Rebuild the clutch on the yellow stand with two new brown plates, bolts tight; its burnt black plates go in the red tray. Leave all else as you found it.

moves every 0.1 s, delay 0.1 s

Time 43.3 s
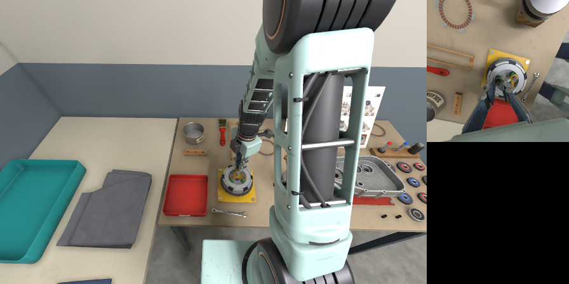C551 R523657354499600500547500412016e522511308

R500500501500486499500
R499500501500470499500
R498500501500455500497
R497500501500448500500
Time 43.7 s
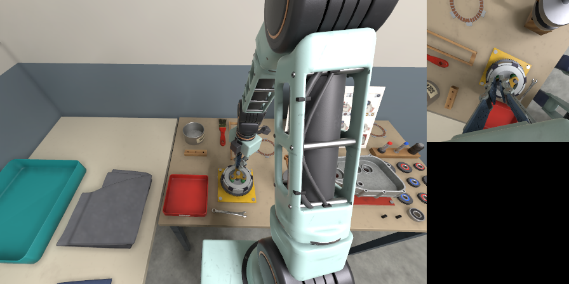C551 R523656354500600500567500426009e523511309

R497500501500446500500
R497500500499444500500e520501503
R497500500499444500500
R497500499500445501500
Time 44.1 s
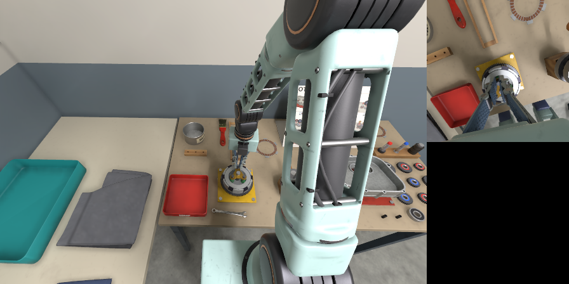C551 R521656355500600500600500498009e530511310

R497500498500446501500
R498500498500450500500
R498500498500457500500
R499500499500474500500
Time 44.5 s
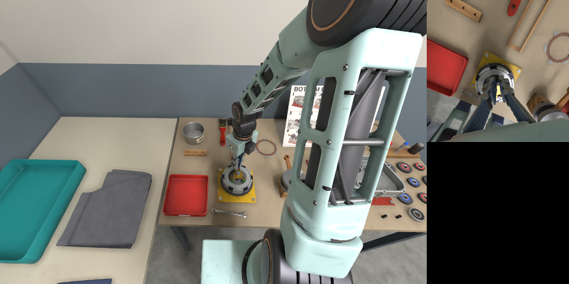C551 R520656354500600500570500571009e536512310

hold
R500500500
hold
R500500500500503500507
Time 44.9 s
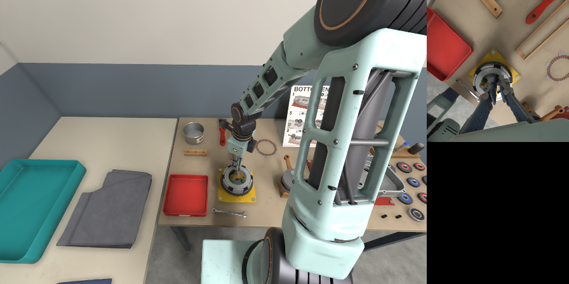C551 R519656354500600500552500585009e538512310

R501500501500518500500
R502500502500536500500
R502500502500550501500
R503500501500556501500
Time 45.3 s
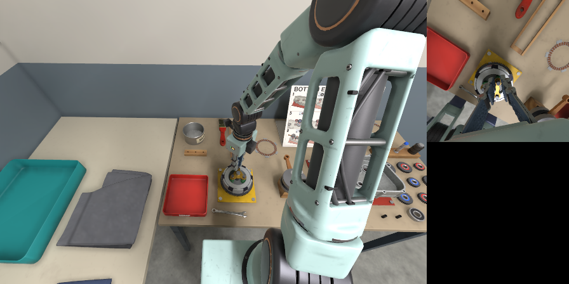C551 R520656354500600500573500568016e536512310

R504500501500558500500
R503500501500558500500
R503500500500558500500
R504499498499558500500
